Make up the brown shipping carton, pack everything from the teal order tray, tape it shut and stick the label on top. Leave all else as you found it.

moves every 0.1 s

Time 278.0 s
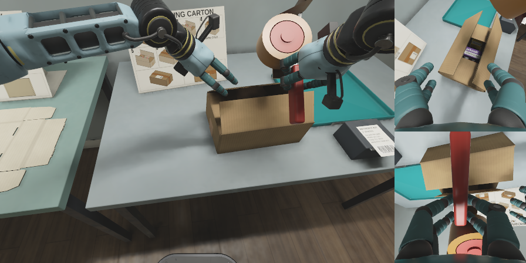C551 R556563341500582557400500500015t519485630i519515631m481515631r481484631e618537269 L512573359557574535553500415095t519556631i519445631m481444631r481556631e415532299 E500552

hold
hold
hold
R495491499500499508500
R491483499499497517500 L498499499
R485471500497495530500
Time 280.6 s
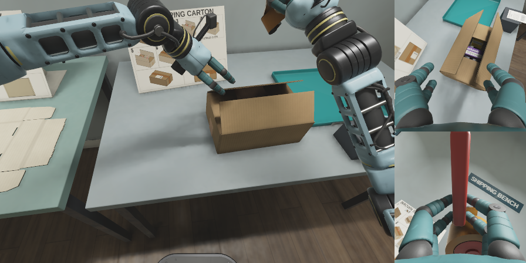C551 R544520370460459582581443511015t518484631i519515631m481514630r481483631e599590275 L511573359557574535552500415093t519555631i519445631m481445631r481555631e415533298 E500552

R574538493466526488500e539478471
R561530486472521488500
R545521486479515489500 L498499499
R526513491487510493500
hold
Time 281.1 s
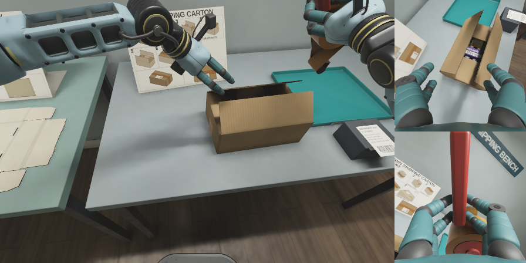C551 R567534368482496598577437512015t518484631i519515631m481514630r481483631e611583265 L510573360557574535552500415093t519555631i519445631m481445631r481555631e414533299 E500552

R504501497
hold
R500498498500500498500
hold
hold
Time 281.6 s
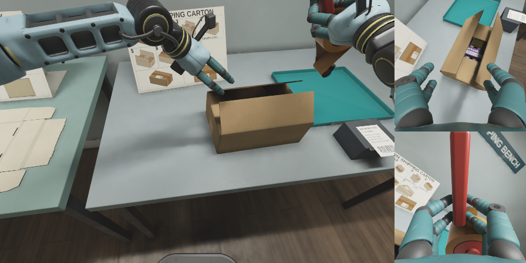C551 R569534368484499599576436512015t518484631i519515631m481514630r481483631e612583265 L510573360557574535552500415093t519555631i519445631m481445631r481555631e414533298 E500552

hold
hold
Re506491498
Re511484496
R504499499499500501500e513483493 L501501499
R525501502497500511500 L509508500
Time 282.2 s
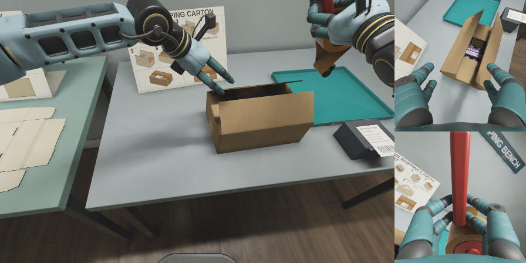C551 R569534368484499599576436512015t518484631i519515631m481514630r481483631e615579264 L510573360557574535552500415093t519555631i519445631m481445631r481555631e414533298 E500552

R549503506496500522500 L518516502
R567509509495500531500 L524522503
R575515511495500535500t500529485i500457465m500459467r500545466 L525525503
R574523510495501535500 L522527503i500499500
R570530509495501535500 L517528502
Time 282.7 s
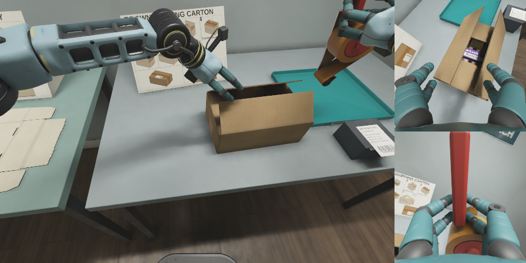C551 R589538371483500599593466516015t518484631i519515631m481514630r481483631e618579254 L518580361557575534552500414093t519555631i519445631m481445631r481555631e421536302 E500552

R567540509494501536500 L512530501
R565549509494501537500 L509531500
R563557508494502537500 L507533500
R557561507494502535500 L505534500
R545559505495501530500 L504532500
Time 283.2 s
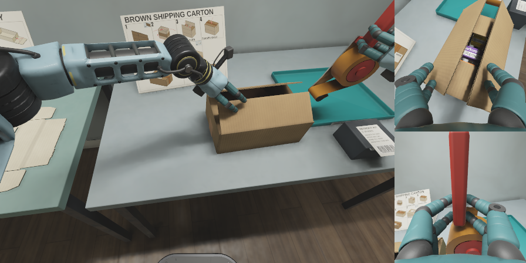C551 R617558376484500599597520516015t518484631i519515631m481514630r481483631e615585251 L523593362557574534552500415094t519555631i519445631m481444631r481556631e426541304 E500552

R532553504496501524500 L502529499
R516545502497501518500 L501523499
R504536501498501513500 L500518499
R492526499 L499514499
R484515498499500505500
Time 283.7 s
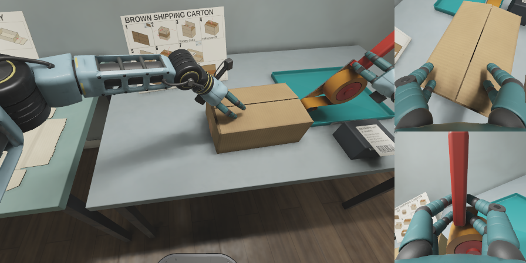C551 R625576377484500599589544514015t518484631i519515631m481514630r481483631e609594253 L524600363557574535552500415094t519555631i519445631m481444630r481554631e427545305 E500552

R476507496 L499508499500501500500m500502501
R471502495 Lr500502500
R471499495
R476498496
R483498498
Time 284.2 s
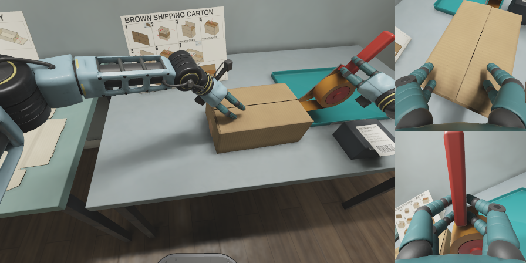C551 R617578376485500599588546514015t518484631i519514630m481517631r481486630e609595248 L523600363557574535552500415094t519555631i519445631m481444631r481554631e427545305 E500552

R489498499t501529485m500455466r500541468e503497497 Lm500502502r500503500
hold
R495497499
R495493499500500502500 Lm500503501r500504500
R492487498500500500500
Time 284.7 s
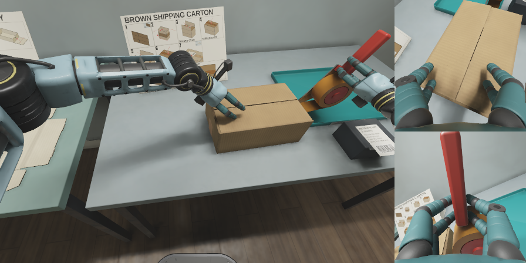C551 R614578376485500599589544514015t517484631i519514630m481518631r481487630e610594247 L523600363557574535552500415094t519555631i519445631m481444632r481554631e427545305 E500552

R489479498500500497500m500454465r500539469
R485474497501499495500 Lr500504499
R481471497501499492500 Lr500504499
R476470496502500488500
R465470494503500482500 Lr500505499
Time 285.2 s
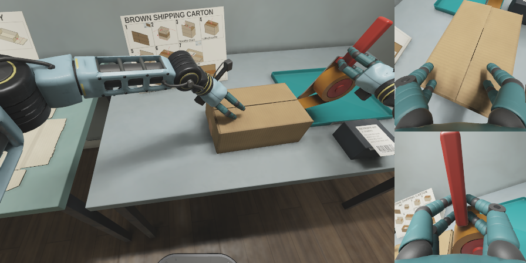C551 R609569375484500599593533515015t517484631i519514631m481518631r481487630e613590247 L523600363557574536552501415094t519555631i519445631m481445631r481554631e427545305 E500552

R454471492504500475500
R441473490506500467500 Lm500503500
R432478489506500462500 Lr500505499
R430485488507500462500
R432492489506500464500 Lr500505499
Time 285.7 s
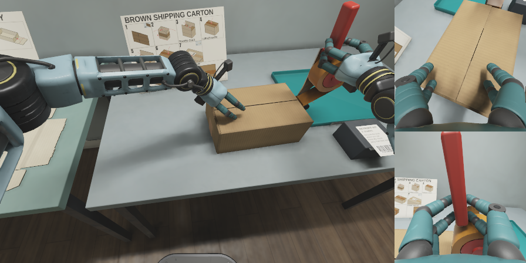C551 R588561371485501599598487515015t517484631i519515631m481518631r481487630e609594250 L523600363557574536552501415094t519555631i519445631m481445631r481555631e427545305 E500552

R436499489506499468500
R439504490505499471500e485513510 L500506498m500502501
R443509490505499475500e483514509
R446512491504499478500e482515508
R449514492503499481500e480516508 L498504498
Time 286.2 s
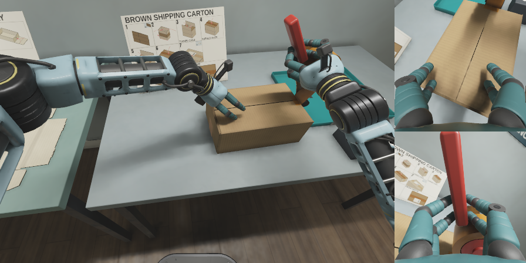C551 R565563368485500599584447513015t517483631i519514630m481518631r481487630e603599254 L524600363557574536552501415094t519555631i519445631m481445631r481556631e427545305 E500552

R450514492503499483500e478515508 L495500498
R452516492502499485500i499458466m499453465r499539470e477515507 L486490497
R455517492501500487500e477515506 L477478495m500502501r500502500
R459517492501500488500e478513505 L471464494m500500501r500499500
R462516493501500488500e480512504 L470455493m500499499r500497500
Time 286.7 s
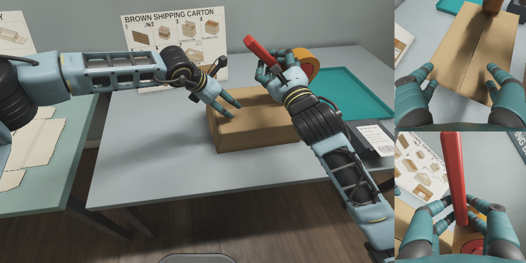C551 R548568365485500599569428510015t517483631i519514630m481518631r481487630e596605256 L518596361557574535552500414094t519555631i519445631m481447632r481559631e422542303 E500552

R465517494502500489500e481511503 L472448494m500498499r500496500
R467517494502499489500 L476442495
R467519494502499488500 L479434496e483474487
R466520494501500487500 L480429496
R464522493502500486500 L482427496
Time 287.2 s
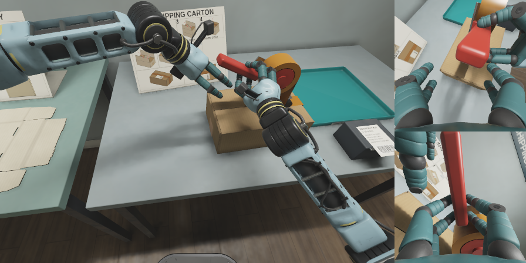C551 R534575363484499599554416508015t518483631i519514630m481518631r481487630e589608257 L509574360557574535552500415094t519555631i519445631m481445631r481555631e413533298 E500552

R461524493502500485500t502529485i499458466m499454464r499539470 L484429496
R460526492502499484500 L488440496
R459527492502499484500 L494453497
R460526492502499485500e477508502 L507469499
R460523493502500487500e476507503 L522481502
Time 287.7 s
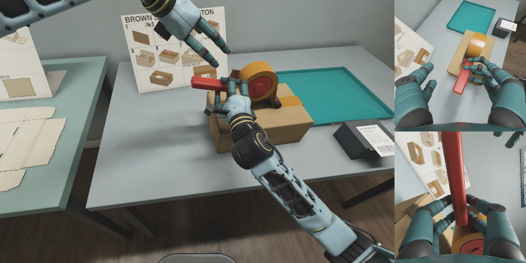C551 R519585360485500599532405505015t518483631i519514630m481518631r481487630e580612257 L505552359557574535552500414094t519555631i519445631m481445631r481555631e413526296 E500552

R460520493502500489500 L542489506
R459517492501500491500 L557493508
R457514492501499493500i499458466m499454465r499539470 L566495509
R455512491501499494500i499458466m499454465r499539470 L567499509
R453511491501499495500i499458466m499454465r499539470 L563510508
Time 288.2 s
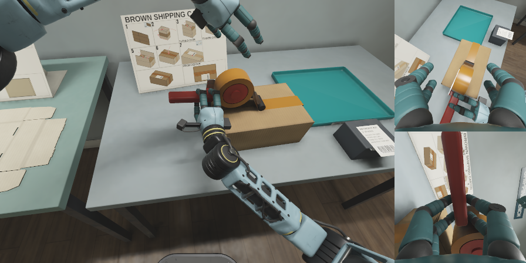C551 R505592358485500599518402502015t518483631i519514630m481518631r481487630e569615258 L522549362557575534551500414094t519555631i519445631m481445631r481555631e433524300 E500552

R452511491500499495500i499458466m499454465r499539470e466501506 L557524507
R453510491500500496500i499458466m499454465r499539470e467500506 L550544507
R456509492500499496500i499458466m499454465r499539470 L544559506
R461508492500500497500i499458466m499454465r499539470 L534571504
R466508493500499497500i499458466m499454465r499539470 L525577502e519532505
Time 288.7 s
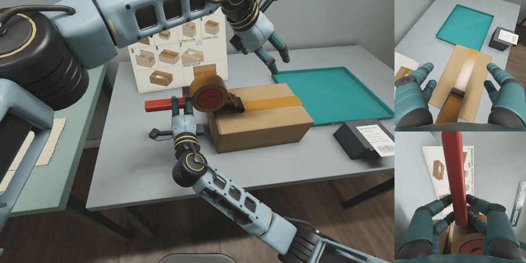C551 R485596355485500599508400501015t518483631i519514630m481518631r481487630e556615261 L544565366557575534551500414094t519555631i519445631m481445631r481555631e451532303 E500552

R471508494500500497500i499458466m499454465r499539470 L516583501
R475507494500499497500i499458466m499454465r499539470 L510586500
R478507495500499498500i499458466m499454465r499539470 L506578499
R479506496500499498500i499458466m499454465r499539470 L503564498
R479506496500500499500i499458466m499454465r499539470 L501543498
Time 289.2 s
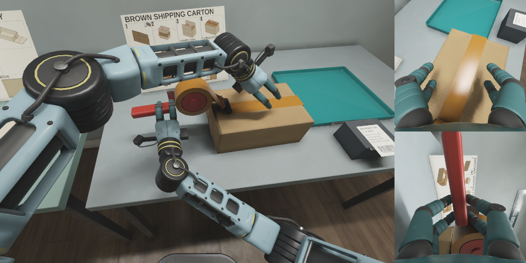C551 R475599353484500599502400500015t518483631i519514630m481518631r481487630e549614261 L549595366557574534552500414094t519555631i519445631m481445631r481555631e455545304 E500552

R481504496500500499500i499458466m499454464r499539470 L500526498
R486503496i499458466m499454464r499539470 L500513499
Ri499458466m499454464r499539470
Ri499458466m499454464r499539470
Ri499458466m499454465r499539470 Lr500500501
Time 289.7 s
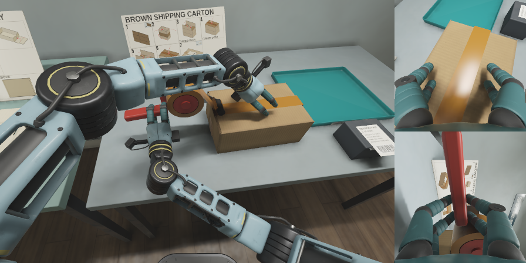C551 R470600353484500599499400500015t518483631i519514630m481518631r481487630e545613263 L549600367558574535551501414094t519555631i519445631m481444631r481555630e456548305 E500552

Ri499458466m499454465r498539470 Lm500501501
Ri499458466m499454464r498539470
R500500500i499458466m499454464r498539470 Lm500501501
Ri499458466m499454464r498539470
Ri499458466m499454464r498539470e504497509
Ri499458466m499454464r498539470e510493520
Ri499458466m499454464r498539470e515488529
